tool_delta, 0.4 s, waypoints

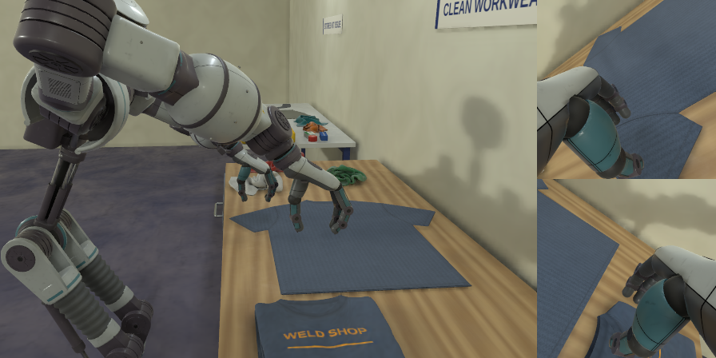R 110 407 994, 0 100 0, 100 0 7, 60, tips 22 17 153, 30 98 155, 6 98 155. L -44 524 1532, 0 100 1, -100 0 -7, 60, tips 21 -17 153, 30 -98 155, 6 -98 154. Base. Camera 1417, 0 29 96, 100 0 0

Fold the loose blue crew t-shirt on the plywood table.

R531486533500501500482t500507500i500491500m500490500 L500506509500500500482t500493500i500511500m500510500 B500500500
